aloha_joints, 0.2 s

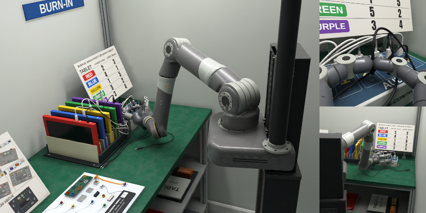R joints 48 69 15 110 39 -113 112, 612 -439 108, 70 -72 6, -72 -70 1, 0, tips 0 -13 158, 30 95 176, 0 10 160, -30 95 176. Torso joints 784. Base. Camera 108 1139 854, 19 -89 -41, -98 -18 -6
[0.841, 1.208, 0.256, 1.913, 0.678, -1.967, 1.959, 0.00, 0.000, -0.013, 0.158, 0.030, 0.095, 0.176, 0.000, 0.010, 0.160, -0.030, 0.095, 0.176, 0.784, 0.000, 0.000, 0.000]

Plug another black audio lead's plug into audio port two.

[0.840, 1.224, 0.254, 1.899, 0.676, -1.968, 1.960, 0.00, 0.000, 0.003, 0.147, 0.030, 0.095, 0.176, 0.000, -0.016, 0.141, -0.030, 0.095, 0.176, 0.784, 0.000, 0.000, 0.000]
